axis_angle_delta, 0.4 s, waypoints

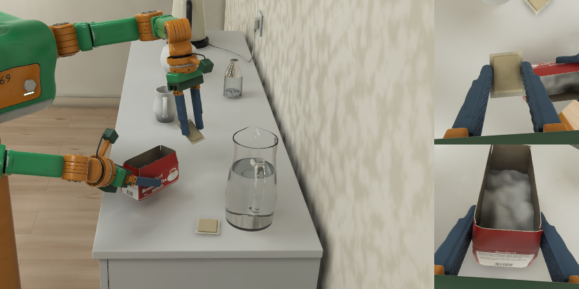R 385 163 71, -5 88 -47, 100 5 -1, 65. L 433 274 183, 23 1 -97, 0 -100 -1, 36. Camera 1327 -703 797, -57 69 -44, 75 66 4

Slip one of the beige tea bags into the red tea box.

right position: 0.7 -3.5 2.7; rotation: 0.02 0.01 -1.00 17.9; gripper: 6.3
left position: -3.2 -12.4 0.9; rotation: 0.04 0.69 -0.73 20.0; gripper: 3.5
